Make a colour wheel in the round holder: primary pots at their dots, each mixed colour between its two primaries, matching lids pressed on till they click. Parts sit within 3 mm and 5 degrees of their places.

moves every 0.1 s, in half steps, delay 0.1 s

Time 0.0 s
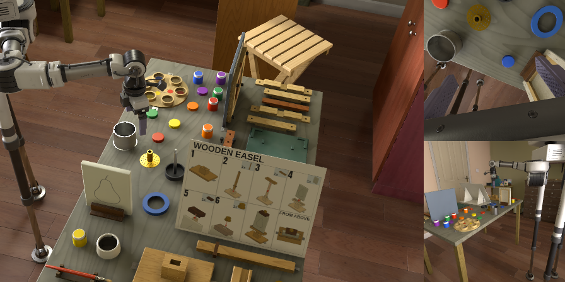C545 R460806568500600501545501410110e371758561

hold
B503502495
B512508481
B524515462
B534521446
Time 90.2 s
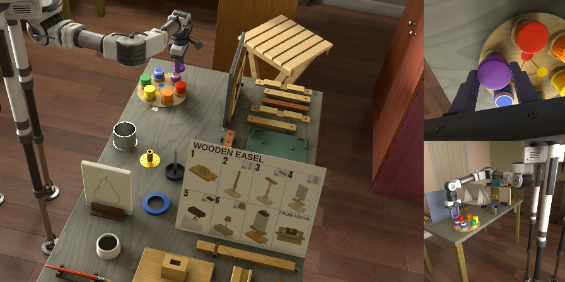C545 R490845693500600500476500403043e453768612

R492518503
hold
hold
hold
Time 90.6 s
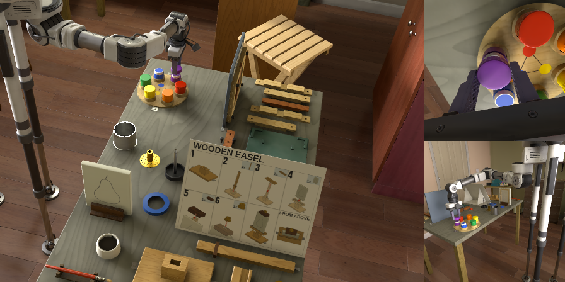C545 R488848694500600500476500403043e454769612

R500512500
R500522500
R498526500
R500520500e503506504
R500518500e503500506
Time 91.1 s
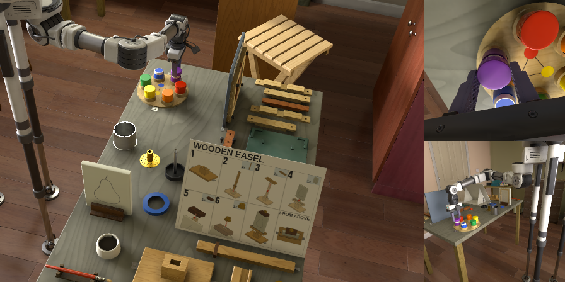C545 R488851694500600500476500403043e454771612

R500518500e503508504
R500522500e503512504
R500524500
R500530500
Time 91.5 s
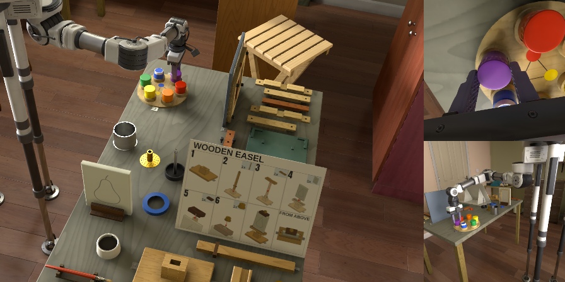C545 R488854694500600500476500403043e454772613

R500538500
hold
hold
R500520500
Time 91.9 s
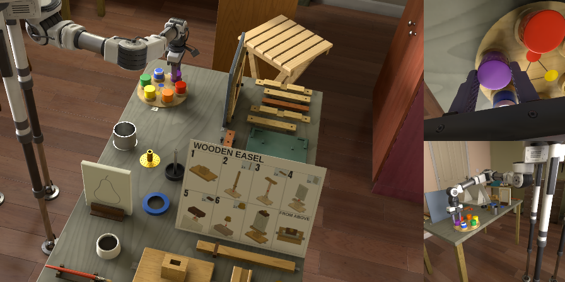C545 R488855694501600500476500403043e454773613

R500506500500500502515
R500502500
hold
hold
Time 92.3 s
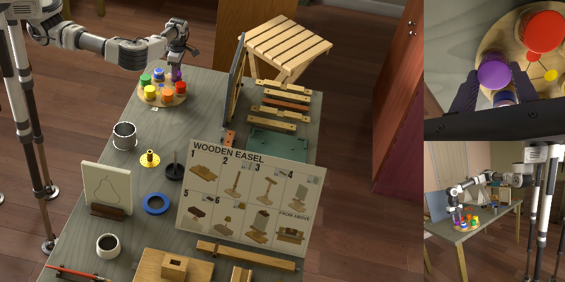C545 R488855694500600500476500403043e454773613

hold
hold
R500494500
R500474498
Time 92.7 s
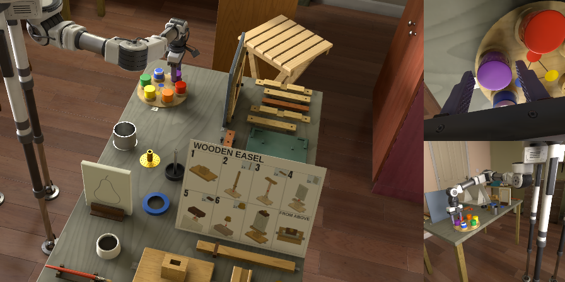C545 R488855694500600500476500403058e454773613

R499452492500502500500e493470491
R488442463500506500500e474458462
R475446431500512500503e456458438
R467458402500516500500e436466415
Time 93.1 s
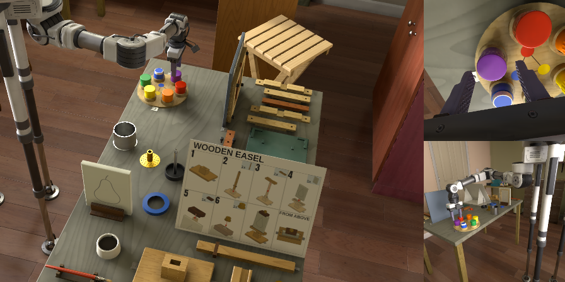C545 R488847691500600500475500403058e452768610

R465470392500518500500e425470410
R462480386500520500500
R460486385500522502503
R462490384498524502500
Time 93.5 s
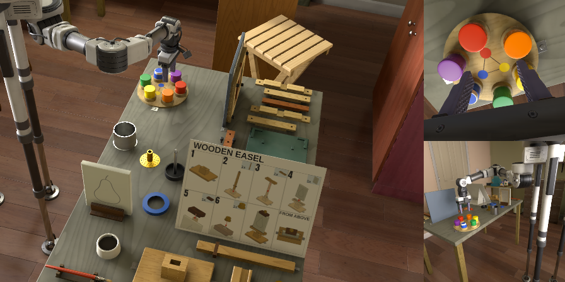C545 R481840671501600501463501407061e438762593

R462494384498526502500e402482430
R462496384498526500500e397482437
R462498383500526500500e392486444
R462500384500528500500e393494452
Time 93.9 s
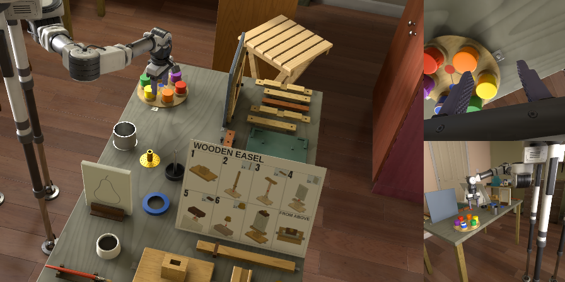C545 R473838648500600500448500415061e418759578

R462504384500528500500e395494462
R460506385498528500500
R462508383498528502500
R462510384500528502500
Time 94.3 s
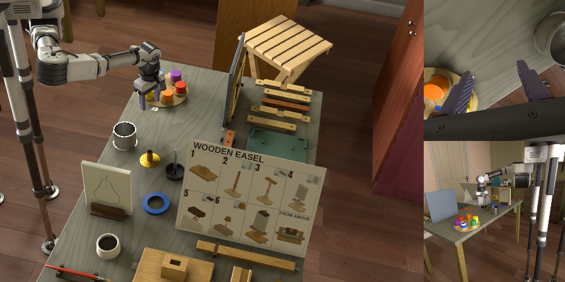C545 R466839625501600500432501426061e396758569

R462512384500528500500e407500488
R460514387500528500500e412498493
R462516384498526500500e423502498
R462520386498526500500e429510499
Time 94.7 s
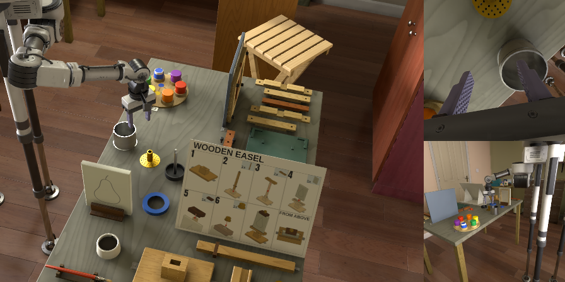C545 R458841601500600500419501441061e377759566

R464520386498526500500e439510501
R462524388500524500500e446512502
R462528388500522500500
R462532388500522500500
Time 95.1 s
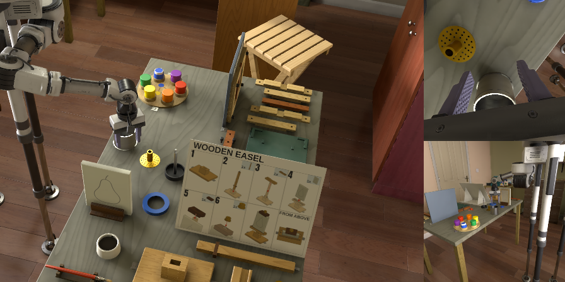C545 R451845579500600500410500456061e364761566

R463538392500520500500e468524501
R469544408498516500500e486512500
R476548425498512500500e496514499
R487544453498508500500e502516498
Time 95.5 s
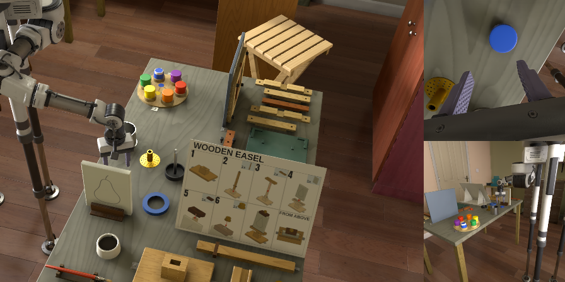C545 R444853558500600501405500469061e358765567

R492538477
R497522492
R500508498
hold
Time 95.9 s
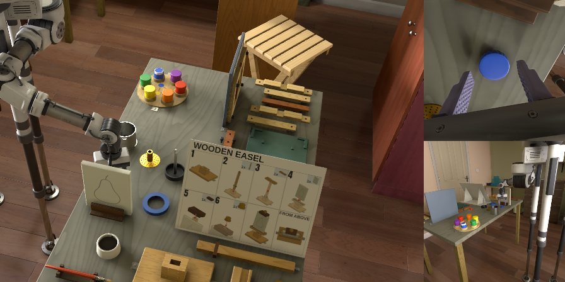C545 R442860551500600500404500472061e358769566

hold
hold
R500510500
R500522500
R500528500
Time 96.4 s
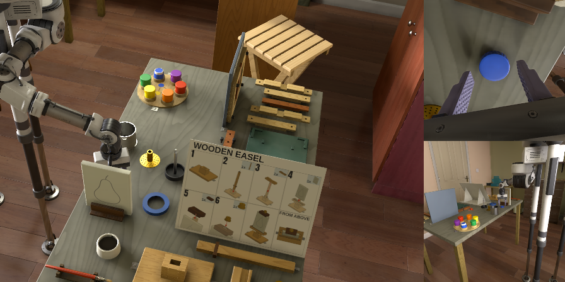C545 R442861551500600500404500472061e358769566

R500524500
R500514500
R500506500
hold
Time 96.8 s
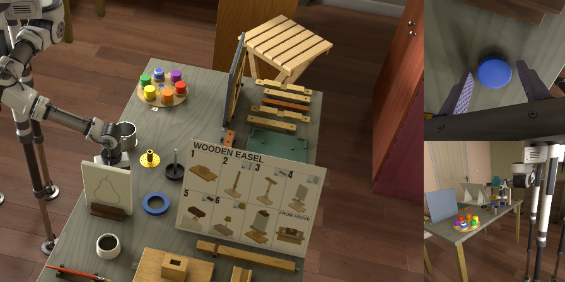C545 R442866551500600500404500472061e359772566

R500500500500500500473
hold
R500502500
hold
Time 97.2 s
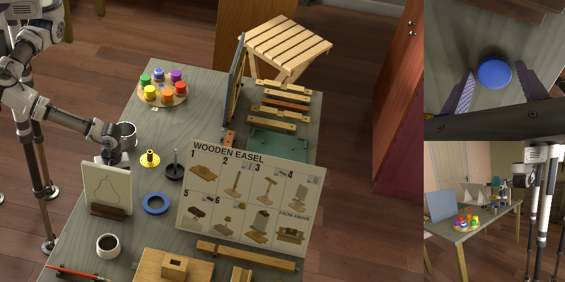C545 R442866551500600500404500472051e359772566

hold
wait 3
R502484512
R504464528
R511444555e497460505
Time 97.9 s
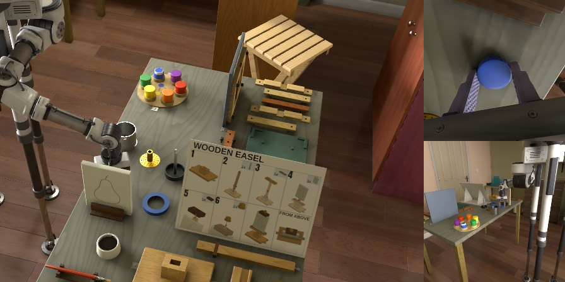C545 R442865552500600500404500472044e359772566

R516436578e503452506
R520432592e511446506
R521432596
R519436598
